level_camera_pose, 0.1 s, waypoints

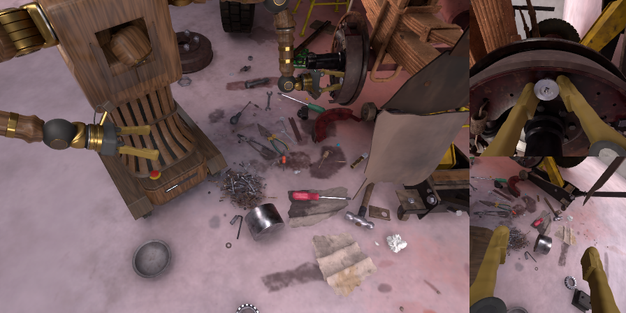R -237 603 511, 84 47 27, 39 -17 -91, 100. L 401 734 926, 100 -2 5, 3 95 -31, 25. Camera 1190, -1 80 61, 100 1 0
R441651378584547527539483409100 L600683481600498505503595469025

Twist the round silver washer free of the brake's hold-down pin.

R441651378584547527538483409100 L599684481600498504504582443000
